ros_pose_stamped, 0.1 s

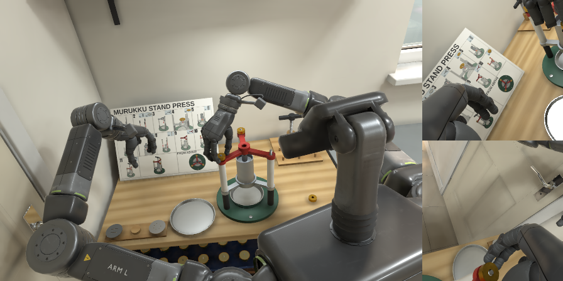R 486 65 246, 0 0 -100, -35 94 0, 28, tips 15 25 125, 24 68 126, 6 68 125, -10 40 66, -21 39 59. L 567 287 271, 0 0 -100, -65 76 0, 59, tips 15 -10 124, 24 -84 125, 7 -84 125, -10 -41 66, -21 -39 60. Base. Camera -173 287 794, 78 -23 -58, -36 -93 -11
right_pose: {position: {x: 0.4864, y: 0.0646, z: 0.2462}, orientation: {x: 0.180, y: -0.984, z: 0.001, w: 0.001}}
right_gripper: {position: 0.0282}
right_thumb: {thumb_x: 0.0154, thumb_y: 0.0250, thumb_z: 0.1245}
right_index: {index_x: 0.0238, index_y: 0.0685, index_z: 0.1256}
right_middle: {middle_x: 0.0064, middle_y: 0.0678, middle_z: 0.1254}
right_ring: {ring_x: -0.0100, ring_y: 0.0398, ring_z: 0.0659}
right_little: {little_x: -0.0215, little_y: 0.0391, little_z: 0.0594}
left_pose: {position: {x: 0.5673, y: 0.2873, z: 0.2711}, orientation: {x: -0.346, y: 0.938, z: -0.001, w: 0.000}}
left_gripper: {position: 0.0595}
left_thumb: {thumb_x: 0.0150, thumb_y: -0.0096, thumb_z: 0.1241}
left_index: {index_x: 0.0239, index_y: -0.0840, index_z: 0.1252}
left_middle: {middle_x: 0.0066, middle_y: -0.0843, middle_z: 0.1254}
left_ring: {ring_x: -0.0096, ring_y: -0.0406, ring_z: 0.0660}
left_little: {little_x: -0.0215, little_y: -0.0390, little_z: 0.0599}
base: {forward: 0.0000, left: 0.0000, turn_left: 0.000}

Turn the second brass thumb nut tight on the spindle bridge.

right_pose: {position: {x: 0.4862, y: 0.0660, z: 0.2458}, orientation: {x: 0.419, y: -0.908, z: 0.001, w: 0.002}}
right_gripper: {position: 0.0210}
right_thumb: {thumb_x: 0.0154, thumb_y: 0.0286, thumb_z: 0.1245}
right_index: {index_x: 0.0237, index_y: 0.0648, index_z: 0.1255}
right_middle: {middle_x: 0.0068, middle_y: 0.0653, middle_z: 0.1253}
right_ring: {ring_x: -0.0100, ring_y: 0.0399, ring_z: 0.0660}
right_little: {little_x: -0.0214, little_y: 0.0391, little_z: 0.0596}
left_pose: {position: {x: 0.5672, y: 0.2875, z: 0.2711}, orientation: {x: -0.346, y: 0.938, z: -0.002, w: 0.000}}
left_gripper: {position: 0.0593}
left_thumb: {thumb_x: 0.0151, thumb_y: -0.0094, thumb_z: 0.1241}
left_index: {index_x: 0.0239, index_y: -0.0842, index_z: 0.1252}
left_middle: {middle_x: 0.0065, middle_y: -0.0845, middle_z: 0.1255}
left_ring: {ring_x: -0.0097, ring_y: -0.0406, ring_z: 0.0661}
left_little: {little_x: -0.0214, little_y: -0.0388, little_z: 0.0600}
